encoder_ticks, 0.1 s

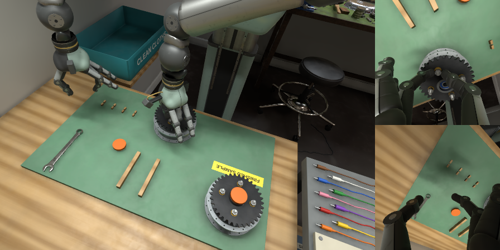R joints 115 64 -127 110 -74 6 3, 466 -390 145, -1 0 -100, -64 77 0, 58, tips 0 -39 145, 23 103 129, 0 37 146, -23 101 131. L joints 105 -8 -118 95 -59 12 -112, 429 -95 104, 0 0 -100, -57 -82 0, 12, tips 0 17 144, 23 -89 140, 0 -13 146, -23 -90 139. Torso joints 762. Base. Camera 869 65 626, -64 -15 -76, -34 94 10
3360,2779,605,3298,1210,2111,2083,58,0,-39,145,23,103,129,0,37,146,-23,101,131,3242,1954,705,3124,1380,2190,775,12,0,17,144,23,-89,140,0,-13,146,-23,-90,139,762,0,0,2048

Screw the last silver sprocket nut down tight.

3360,2779,605,3298,1211,2111,2082,58,0,-38,145,23,103,129,0,37,146,-23,103,129,3198,1974,755,3116,1316,2155,1088,15,0,18,144,23,-89,139,0,-15,146,-23,-90,140,762,0,0,2048
